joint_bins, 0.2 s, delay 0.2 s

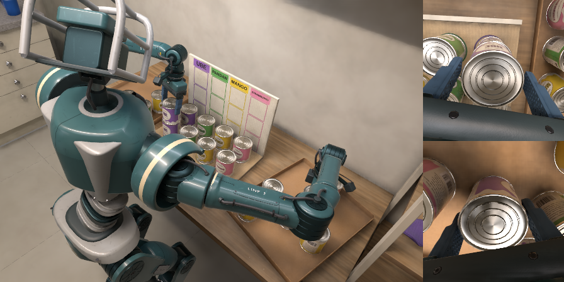R joints 84 67 -98 82 -90 77 -90, 474 -454 63, -1 0 -100, -97 -25 1, 73. L joints 96 41 -92 112 -79 94 61, 385 149 172, -14 3 -99, 18 98 1, 81. Torso joints 380. Base. Camera -258 -561 914, 57 44 -70, 66 -75 7

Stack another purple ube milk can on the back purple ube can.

140 133 139 136 139 147 138 147 136 131 143 126 142 135 105 188 128 128 128 128
